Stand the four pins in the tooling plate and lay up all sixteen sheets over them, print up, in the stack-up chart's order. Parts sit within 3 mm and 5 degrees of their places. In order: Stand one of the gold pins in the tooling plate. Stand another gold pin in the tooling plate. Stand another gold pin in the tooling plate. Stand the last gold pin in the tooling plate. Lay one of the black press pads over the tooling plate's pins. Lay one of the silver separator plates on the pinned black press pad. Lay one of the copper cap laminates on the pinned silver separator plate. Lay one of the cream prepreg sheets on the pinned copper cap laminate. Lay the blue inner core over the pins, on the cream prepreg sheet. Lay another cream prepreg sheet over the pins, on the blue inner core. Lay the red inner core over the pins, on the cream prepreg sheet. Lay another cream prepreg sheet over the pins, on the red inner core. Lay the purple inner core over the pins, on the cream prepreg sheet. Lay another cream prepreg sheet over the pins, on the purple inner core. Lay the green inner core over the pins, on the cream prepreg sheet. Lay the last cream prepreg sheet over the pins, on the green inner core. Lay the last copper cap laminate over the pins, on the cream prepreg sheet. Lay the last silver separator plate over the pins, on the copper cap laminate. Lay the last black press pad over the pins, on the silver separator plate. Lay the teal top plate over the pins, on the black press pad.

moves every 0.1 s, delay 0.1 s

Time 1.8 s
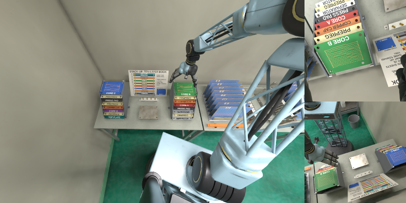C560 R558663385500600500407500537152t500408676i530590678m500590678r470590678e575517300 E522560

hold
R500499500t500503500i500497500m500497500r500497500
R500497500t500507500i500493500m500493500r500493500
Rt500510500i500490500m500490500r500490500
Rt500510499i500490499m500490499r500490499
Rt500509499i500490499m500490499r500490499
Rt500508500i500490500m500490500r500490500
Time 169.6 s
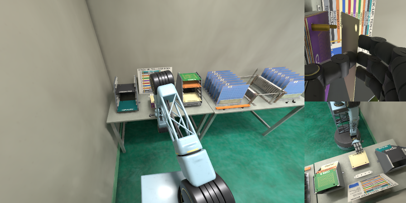C544 R513694448487490599501400490000t500491673i530509677m500509678r470509678e513585374 E494543

hold
R500500500
R500501500
R500505499500500499500
R499509498t500520490i500484492m500482491r500483492
R499510498499501499500
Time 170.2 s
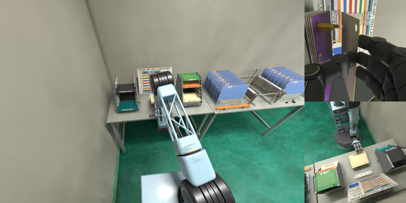C544 R513696448487490599501400490000t500491673i530509677m500509678r470509678e513587374 E494543

R500508499498501499500
R500505500496500499500
R500504500494500499500
R500503499493500499500
R500503499493500499500
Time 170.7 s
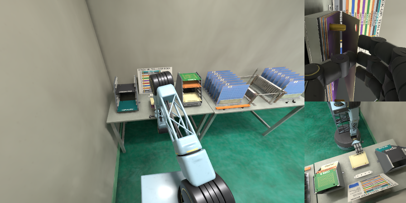C544 R513700447488497599499400497000t500491673i530509677m500509678r470508678e512587374 E494543

R501503499492500499500
R501502499492500499500
R500501499492500499500
R500502499492500499500
R500502499491501499500
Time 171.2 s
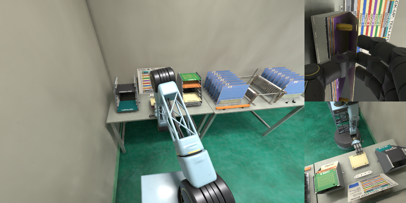C544 R513701447488510599497401510000t500491674i530509677m500508678r470508678e513580371 E494543

R500502499491501499500
R500501499493500499500
R500502499494500500500
R501501499496500500500
hold
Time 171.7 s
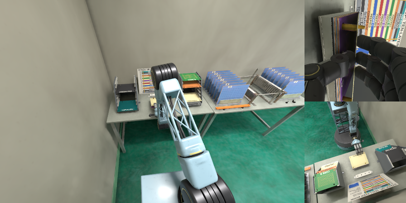C544 R513703447489522597496402522000t500490674i530509677m500508678r470508678e514573368 E494543

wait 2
Rt500516492i500488495m500487494r500488494
Rt500506497i500496498m500495498r500496498
R500499499t500499500i500501500m500501500r500501500
R500498499
Ri500501500m500501500r500501500
R500498499t500499500
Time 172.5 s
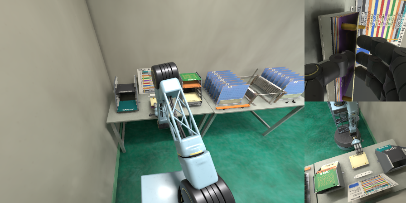C544 R513702446489523597496403523000t500488675i530511677m500510678r470510678e515572367 E494543

R500499497499500500500t500498500i500503500m500503500r500503500
R501499494498500500500t500496499i500504499m500504499r500504499
R501499491497500501500t500496500i500503500
R502498489m500502500r500502500
R503495484t500499500
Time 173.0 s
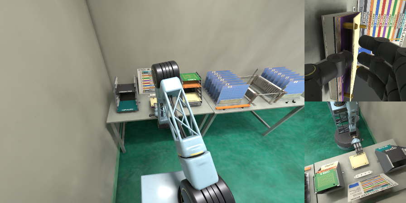C544 R514702443488526596497403526007t500484675i530514677m500514677r470514677e516569366 E494543

R505492481m500501500r500501500
R512485487t500499500i500501500m500502500r500502500
R520479498t500498501i500502500
R529474510
R534470518
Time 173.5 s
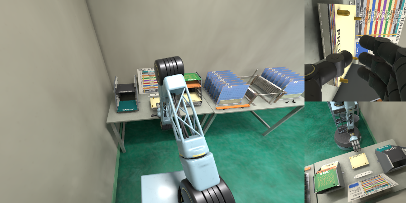C544 R520695438488526596497403526010t500483675i530515677m500516678r470516678e518563363 E494543

R538468523501500500500i500501501
R539467523
R539467523
R539467523
R539468523
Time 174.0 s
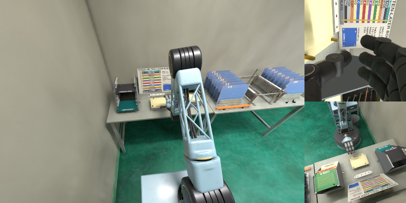C544 R539678450488525596497403525011t500482675i530517678m500516678r470516678e532551357 E494543

R540469523
R541469524
R542471525e520488490
R541474525498500500500e519490491
R542475526497500500500e520492491
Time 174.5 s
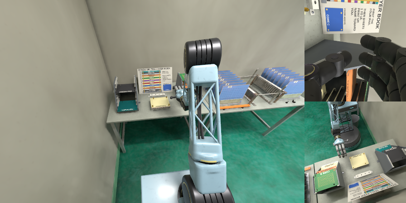C544 R560663463488525596497403525011t500482675i530517678m500516678r470516678e544542350 E494543

R545477526496500500500
R545481526495500499500
R543486526494500499500
R541490526493500499500
R537495524492500499500
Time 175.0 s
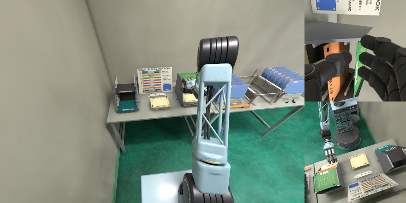C544 R583653477488533594496406533011t500482675i530517678m500516678r470516678e556540347 E494543

R531499520491500499500
R522501514493500499500
R515500510495501499500
R507500505
hold
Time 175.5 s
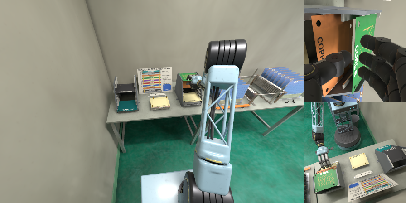C544 R596653485489545589495411544011t500482675i530517678m500516678r470516678e565543349 E494543

hold
hold
R499503506
R498506513500499500500
R497509518
R498508518
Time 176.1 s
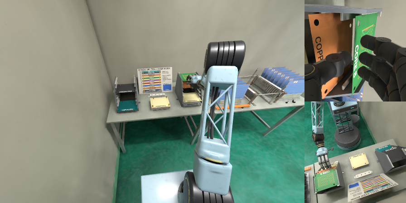C544 R595654488489545589494410544011t500482675i530517678m500516678r470516678e565544351 E494543

R498505515501500501500
R498504511t500501500i500498499m500499500r500499500
R499503506t500504500i500494499m500496500r500496500
R499501504i500495500
Rt500504500i500496500m500496500r500496500
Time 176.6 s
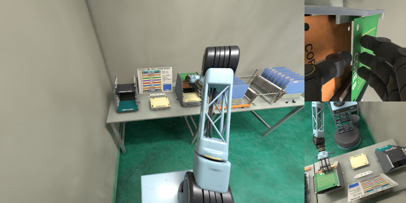C544 R594657495488544589495410544009t500483675i530515678m500515678r470515678e566549355 E494543

Rt500504500i500496500m500495500r500496500
Rt500501500i500495500r500496500
Rt500499500m500495500r500495500
Rt500507498i500497499m500497499r500497499
Rt500519491i500493496m500492496r500493496
R500501498t500529484i500487493m500487493r500488493
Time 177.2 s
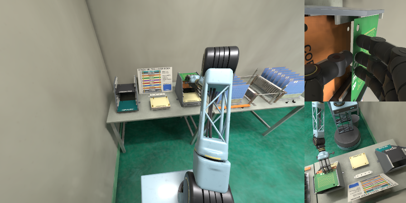C544 R594657495488544589495410544002t500485676i530509679m500510678r470510678e566550355 E494543

R501498491502500500500t500529483i500486493m500486493r500486493
R502494482506500500500t500528484i500485493m500485493r500485494
R503488473510500501500
R504482467513500502500e498488490
R506476461515500502500t500526485
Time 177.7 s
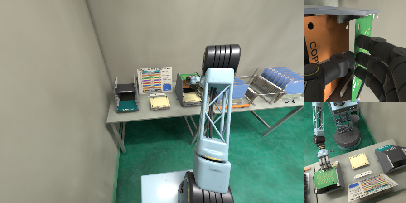C544 R595654487488534593496406534000t500490674i530509677m500509677r470509677e565545352 E494543

R506475457516500502500
R507476453513500501500
R507480450510500501500
R504485452506499501500t500523487i500484493m500485493r500485493
R502492456504499501500
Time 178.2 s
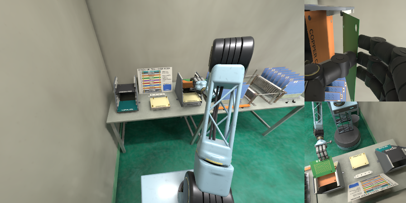C544 R598642464488513598498401513000t500492673i530509677m500509677r470509678e567537342 E494543

R491499465
R479505473
R465511480502499500500
R456515484
R451517486502500500500
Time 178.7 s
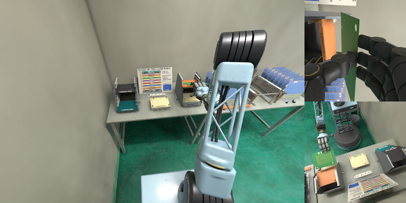C544 R591644449487510599499401510000t500491673i530509678m500509677r470509678e566534339 E494543

R450517486502500500500
R450518486t500522488i500484492r500484492
R450519486502500500500e477510515
R450520488e476515518
R451523491503500501500e476519522
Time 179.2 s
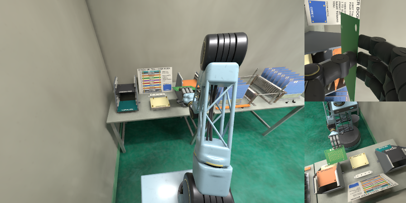C544 R563654441488507599499400507000t500491673i530509677m500509677r470509677e553538346 E494543

R453526495503499501500
R454529499504499500500
R455531504505500500500
R457534507505500501500
R460536510505500501500
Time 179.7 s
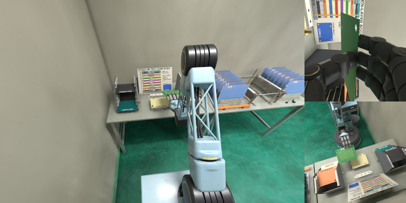C544 R541666439487502599500400502000t500491673i530509677m500509677r470509677e543550358 E494543

R462536512505500501500
R462536513505500500500t500521489i500483492m500484492
R463535512505500500500
R469531510504500500500
R475526508503499501500
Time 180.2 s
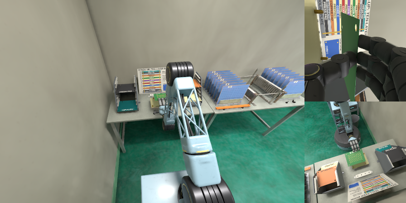C544 R521685445487493599501400493000t500491673i530509678m500509677r470509677e532574372 E494543

R486519505502500501500
R493514502501500500500
R497507501
R499502500
hold
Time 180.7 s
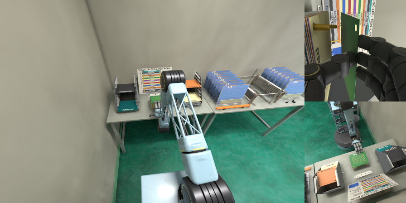C544 R513694448487490599501400490000t500491673i530509678m500509677r470509677e527585377 E494543

hold
R501505500500499500500
R501510499
R501511499499499499500
R500507499498500499500
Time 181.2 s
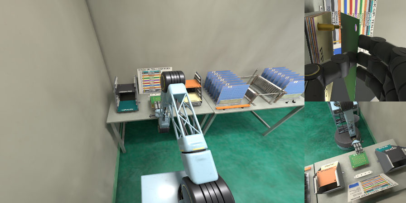C544 R513697448487490599501400491000t500491673i530509678m500509677r470509677e527587378 E494543

R500504499496500499500
R500504499494500499500t500520490i500483491r500484492
R500503500493500499500
R500503499493500499500
R500503499492500499500
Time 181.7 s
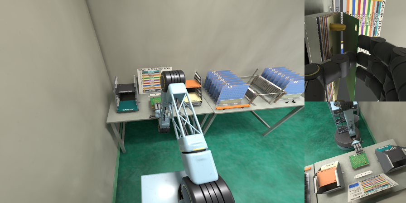C544 R513700447486498599500400498000t500491673i530509677m500509677r470509677e528585377 E494543

R500502499492500499500
R500501499492500499500
R500502499492500499500
R500502499491500499500
R500502499491500499500
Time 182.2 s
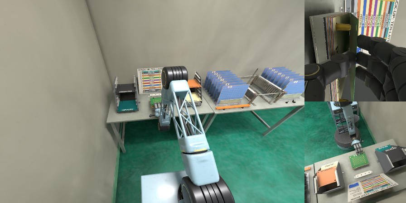C544 R513701447486511598498401511000t500491674i530508677m500509677r470508677e528578374 E494543

R501501499493500499500
R501502499494500499500
hold
hold
R500500499
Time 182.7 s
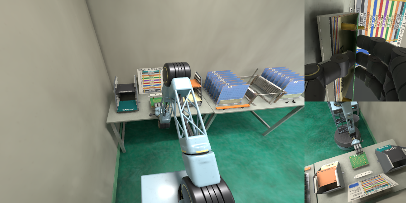C544 R513702447487522597497402522000t500490674i530508677m500508677r470508677e529572371 E494543

hold
Rt500517492i500487494m500488495r500488494
Rt500506497i500496498m500496498r500496498
R500499499t500499500i500501500m500501500r500501500
hold
R500498499t500499500m500501500r500501500
Ri500500499
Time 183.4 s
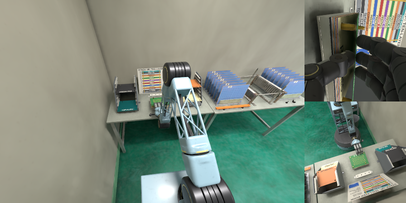C544 R513702447487523597497403522000t500488675i530510678m500510677r470510678e529571371 E494543

R500498499t500498500i500503500m500503500r500503500
R501499496499500500500t500497500i500504500r500503500
R501499493497501500500t500496499
R501499490
R501498488498500500500
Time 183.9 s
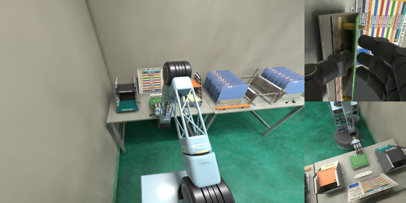C544 R514702445487525596497403525006t500484675i530514677m500513677r470513677e529569369 E494543

R504496483
R508493479t500500501i500501500m500502500r500502500
R518492483t500499501i500502500
R530494492501501500500m500503500r500503500
R544496500t500499501
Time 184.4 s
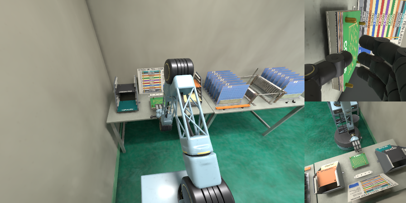C544 R517699437487526596497404526008t500483675i530515677m500514677r470514677e531565368 E494543

R552498504501500500500t500499501i500501501
R556499506
R557499507501500500500
R556498507
R556498507
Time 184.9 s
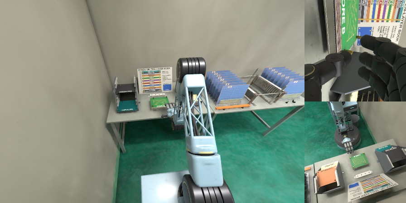C544 R546698439488525596497403524012t500481676i530517678m500516678r470516678e550565369 E494543

R556498507499500500500
R556499507498500500500
R556498507497500500500
R555498507495500500500
R553498510493500499500
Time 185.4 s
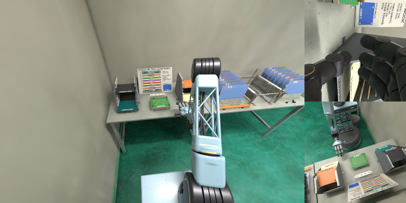C544 R575697443488527595497404527012t500481676i530516678m500516678r470516678e566564366 E494543

R549499513492500499500
R542501516491500499500
R535502517491500498500
R524502514493500498500
R515501510495501499500
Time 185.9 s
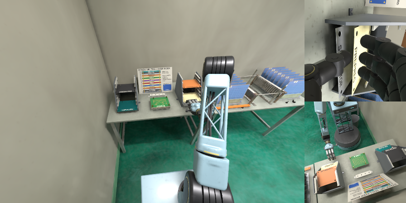C544 R597698451488541591495409540012t500482676i530516678m500516678r470516678e574561363 E494543

R507500505497501500500
R502499502
hold
hold
R499503506
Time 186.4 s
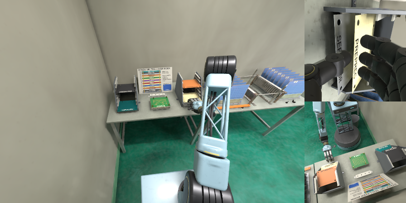C544 R600698452489544589495410543012t500482676i530516678m500516678r470516678e574561362 E494543

R498506513e494508507
R497509518
R497509518499500499500
R498506515
R498504511t500501500i500498500
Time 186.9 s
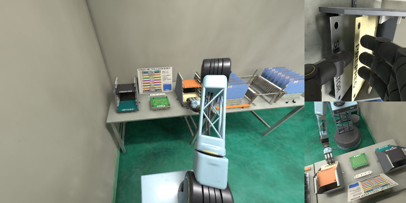C544 R599701460489544589494410544012t500482676i530516678m500516678r470516678e572565365 E494543

R499503506t500505500i500494500m500496501r500496501
R500501504
R500500502t500505500i500494499m500496500r500496500
Rt500505500i500494500m500494500r500494500
Rt500499500i500499500m500494500r500494500
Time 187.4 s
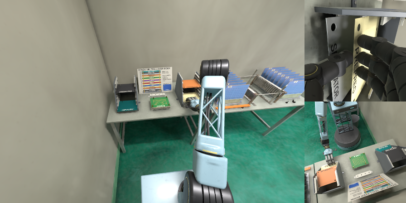C544 R599703462489545589494410544003t500486676i530511679m500512678r470512678e572567367 E494543

Rt500499500
Rt500512495i500493497m500495497r500495497
Rt500524488i500487494m500491494r500491494
R500501498501500500500t500532482i500483492m500486492r500486492
R501497490503500501500
R503494481506500501500t500528484r500486494
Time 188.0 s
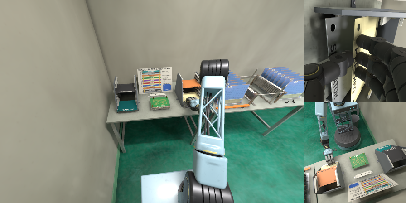C544 R599702462489544589494410543000t500488675i530509678m500510677r470509677e572567367 E494543

R504487471511500501500m500486494
R504482464514500502500
R505476458516500502500
R506473454516500502500
R506476450513500501500t500524486i500483492m500485493r500485493
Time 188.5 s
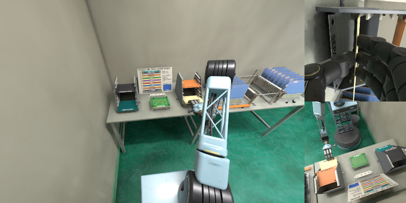C544 R601693445488523597497403523000t500491674i530509678m500509677r470509677e581566364 E494543

R506481448509500501500
R503487452506499501500e515498494
R498492460e510501497
R485496473503499500500e501501501
R471498484
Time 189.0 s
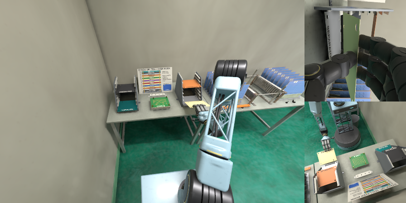C544 R602686423488512599498401512000t500492673i530509678m500509677r470510677e586564361 E494543

R456499493502500500500
R447498498502500501500t500522488m500484493
R442499499502500501500
R442499499502499500500
R442500501502499500500
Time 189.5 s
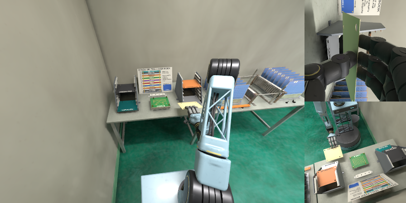C544 R577685418488509599499400509000t500492673i530509678m500509677r470510677e575564365 E494543

R443500504503500500500
R443502509504500500500
R445504514504499500500
R447505520504499501500
R450506526504500501500
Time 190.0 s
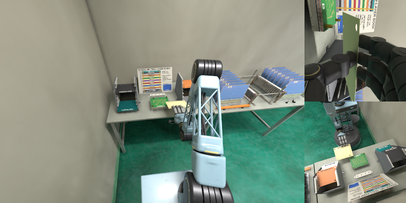C544 R548686423487503599499400503000t500492673i530509678m500509678r470510677e559569371 E494543

R453508531505500501500
R455509534506500500500
R457510534505500500500
R459509533505499501500
R465508529504499501500
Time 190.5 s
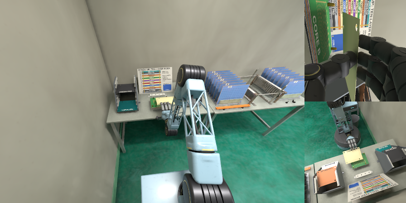C544 R526690437488495599500400495000t500492673i530509678m500509678r470510677e548578376 E494543

R474508523503500500500i500482491m500484492r500484492
R483508514502500500500
R492508507
R498506503
R500502500t500521489
